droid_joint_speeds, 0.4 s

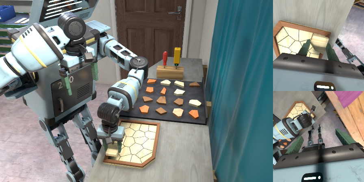R joints 130 35 -77 97 -63 113 -110, 399 -167 446, 0 0 -100, 0 -100 0, 110. L joints 94 -3 -97 77 83 -81 19, 429 -89 73, 0 0 -100, -88 -47 0, 53. Torso joints 493. Base. Camera 998 -584 877, -54 64 -55, 78 63 -3

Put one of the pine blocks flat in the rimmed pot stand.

[0.00, 0.00, 0.00, 0.00, 0.00, 0.00, 0.00, 0.00, -0.02, -0.01, -0.01, -0.02, -0.01, 0.01, -0.01, 0.57, 0.000, 0.000, 0.000, 0.000]
